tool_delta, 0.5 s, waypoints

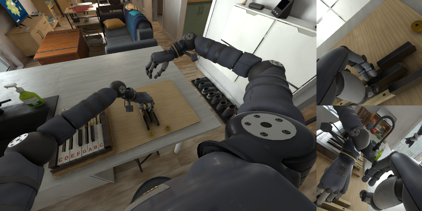R -25 365 471, -41 90 -14, -86 -43 -28, 14, tips 15 32 124, 24 61 125, 6 61 126, -10 40 66, -21 39 59. L -65 543 394, 3 100 2, -92 3 -39, 13, tips 15 -33 124, 24 -61 125, 6 -61 125, -10 -40 66, -21 -39 60. Base. Camera 1497, 0 79 62, 100 0 0

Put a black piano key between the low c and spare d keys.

R500500500500500500501t500500501i500500500m500500500l500500500 L500500504500500500492t500496500i500505500m500504500r500500500l500500500 B500500500
